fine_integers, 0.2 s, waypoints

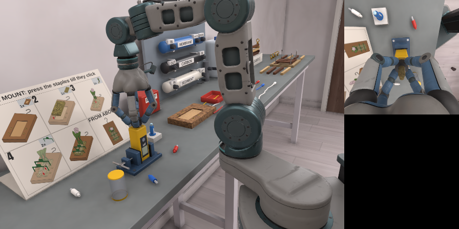R 417 -288 1011, -1 0 -100, -4 100 0, 28, tips 0 -23 157, 24 0 156, 0 24 157, -24 0 156. Base. Camera 319 444 1307, -2 -93 -37, -100 5 -7
41744,-28831,101113,652,-31359,-71,2766,0,-2312,15671,2356,0,15613,0,2354,15650,-2356,0,15630,0,0,0

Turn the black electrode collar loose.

41731,-28834,101191,7289,-30499,-54,1319,0,-1512,15271,1256,0,15113,0,1154,15050,-1257,0,15130,1,-1,1
